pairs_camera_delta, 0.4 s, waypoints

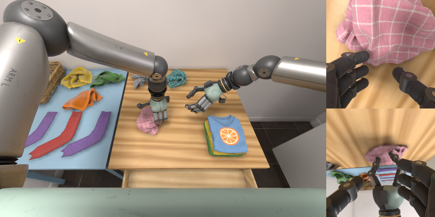R 128 -32 626, -74 39 55, -1 81 -58, 50, tips 0 -35 145, 23 33 147, 0 33 146, -23 33 146. L -24 34 696, -1 58 81, -26 -78 56, 34, tips 0 27 145, 23 -25 146, 0 -25 147, -23 -25 146. Base. Head 0 54. Camera 1445, 0 -58 -82

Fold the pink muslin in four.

R: position x=+0 y=+0 z=+0 grip=+1 thumb thumb_x=+0 thumb_y=-1 thumb_z=+0 index index_x=+0 index_y=+0 index_z=+0 middle middle_x=+0 middle_y=+0 middle_z=+0 ring ring_x=+0 ring_y=+1 ring_z=+0 | L: position x=+0 y=+19 z=+28 rotation rx=+0.0 ry=+0.1 rz=+0.0 grip=-1 thumb thumb_x=+0 thumb_y=+0 thumb_z=+0 index index_x=+0 index_y=+0 index_z=+0 middle middle_x=+0 middle_y=+0 middle_z=+0 ring ring_x=+0 ring_y=+0 ring_z=+0 | base forward=+0 left=+0 turn_left=+0.0 | head pan=+0.1 tilt=+0.0
